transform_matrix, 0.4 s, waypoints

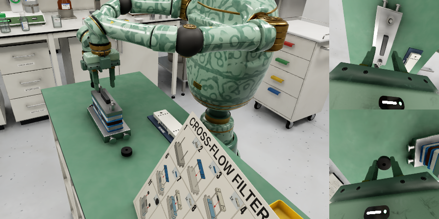R 549 -202 76, -1 1 -100, 0 100 1, 34. L 570 7 168, 0 1 -100, -100 1 0, 46. Base. Camera 819 850 591, -44 -74 -52, -87 49 3
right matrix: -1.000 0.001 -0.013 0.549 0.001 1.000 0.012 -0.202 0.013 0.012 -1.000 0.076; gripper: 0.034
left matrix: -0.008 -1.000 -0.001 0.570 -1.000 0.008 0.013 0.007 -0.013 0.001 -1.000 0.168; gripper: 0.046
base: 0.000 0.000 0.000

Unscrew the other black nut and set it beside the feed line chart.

right matrix: -1.000 0.001 -0.010 0.549 0.001 1.000 0.013 -0.203 0.010 0.013 -1.000 0.070; gripper: 0.024
left matrix: -0.008 -1.000 0.001 0.570 -1.000 0.008 0.011 0.008 -0.011 -0.001 -1.000 0.168
